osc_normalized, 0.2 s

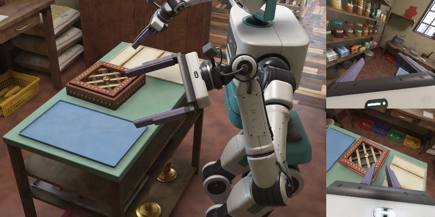R 491 -396 186, 65 -7 -76, -11 -99 1, 38. L 425 425 440, 95 8 -29, 20 -88 44, 128. Base. Camera 349 1237 967, 1 -82 -57, -100 -2 1

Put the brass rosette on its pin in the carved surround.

[-0.048, -0.030, 0.012, 0.000, 0.000, 0.000, 0.41, 0.000, 0.000, 0.000, 0.000, 0.000, 0.000, -1.00, 0.000, 0.000, 0.000]
